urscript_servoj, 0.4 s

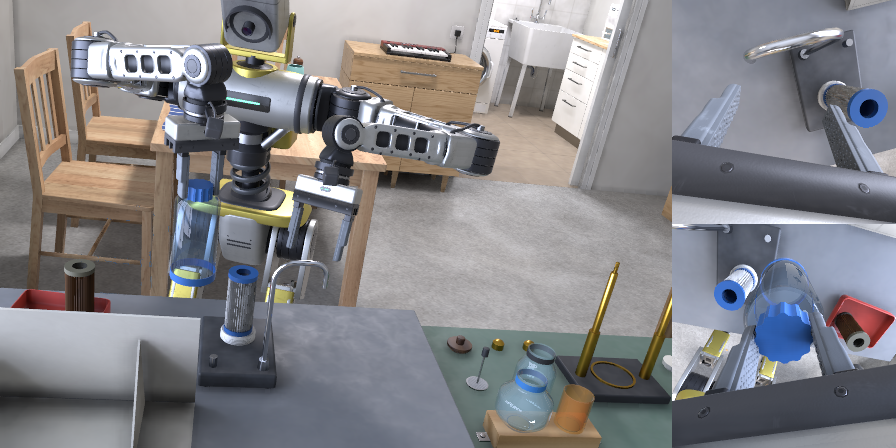R joints 106 2 -85 66 -78 102 -157, 472 32 350, 0 0 -100, 67 -74 0, 45. L joints 90 66 -82 127 -100 84 52, 412 232 255, 32 -6 -94, -17 -99 0, 77. Torso joints 421. Base. Camera 1534 371 796, -91 -9 -40, -16 98 14
servoj([1.8443, 0.0410, -1.4823, 1.1460, -1.3573, 1.7732, -2.7409]) # right
rq_move(150) # right
servoj([1.5702, 1.1491, -1.4284, 2.2151, -1.7446, 1.4725, 0.9007]) # left
rq_move(76) # left
set_torso([0.421])
set_base([0.000, 0.000, 0.0000])

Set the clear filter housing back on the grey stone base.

servoj([1.8594, -0.0640, -1.4360, 1.2026, -1.3315, 1.7808, -2.8556]) # right
rq_move(173) # right
servoj([1.6190, 1.1831, -1.3684, 1.9450, -1.6751, 1.5302, 0.6963]) # left
rq_move(62) # left
set_base([0.000, 0.000, 0.0001])
